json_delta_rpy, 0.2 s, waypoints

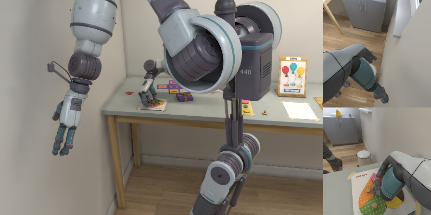R 589 -245 5, -44 6 -89, 12 99 0, 0, tips 25 44 133, 27 72 136, 9 55 83. L 364 513 272, 58 18 -80, 75 -51 42, 119, tips 21 14 152, 30 -130 154, 6 -130 154. Base. Camera -440 938 788, 56 -69 -45, -79 -62 -2

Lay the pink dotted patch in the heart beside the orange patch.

{"right": {"position": {"x": 0.0, "y": 0.0, "z": -0.3}, "grip": 0.02, "thumb": {"thumb_x": -0.1, "thumb_y": -2.7, "thumb_z": 0.0}, "index": {"index_x": 0.0, "index_y": 2.8, "index_z": -0.1}, "middle": {"middle_x": 0.0, "middle_y": 0.0, "middle_z": -0.3}}, "left": {"position": {"x": 0.2, "y": -0.1, "z": 0.1}}, "base": {"forward": -0.1, "left": 0.0, "turn_left": 0.0}}
